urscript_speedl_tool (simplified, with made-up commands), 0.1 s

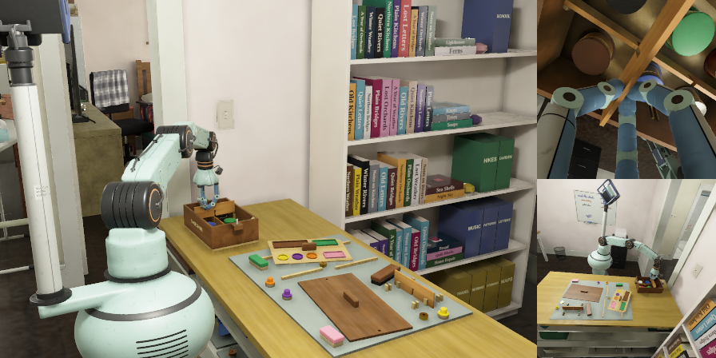R -238 677 1983, 0 100 2, 50 2 -87, 1, tips 0 -11 147, 6 4 146, -5 4 147. Base. Camera 1586, 0 28 96, 100 1 0

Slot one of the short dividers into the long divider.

speedl(in_tool([0.002, 0.002, 0.073, 0.00, 0.00, 0.00]), a=5)
rq_move(237)
set_thumb([0.000, 0.000, 0.000])
set_index([-0.014, 0.000, -0.002])
set_middle([-0.010, 0.001, 0.000])
set_base([0.000, 0.000, 0.00])
